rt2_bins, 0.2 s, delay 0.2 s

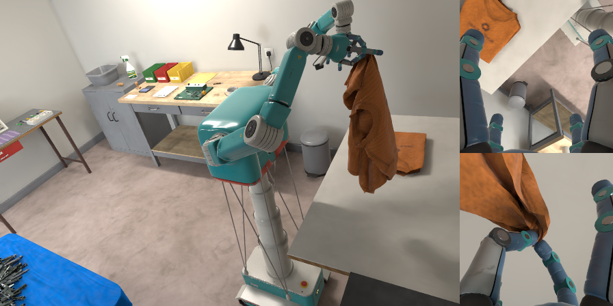R 520 -27 1605, 67 62 -42, 16 43 89, 0, tips 0 -7 120, 75 0 122, 0 6 119, -75 0 122. L 360 331 1432, 0 -1 -100, 0 -100 1, 126, tips 0 73 123, 73 0 123, 0 -73 123, -73 0 123. Base. Camera 759 -1075 2000, -54 65 -54, 84 50 -23

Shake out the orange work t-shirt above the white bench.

0 126 126 124 105 120 142 255 128 128 128 128 128 128 128 128 128 128 128 128 128 128 128 128 128 128 0 128 128 128 128 128 128 128 128 128 128 128 128 128 128 128
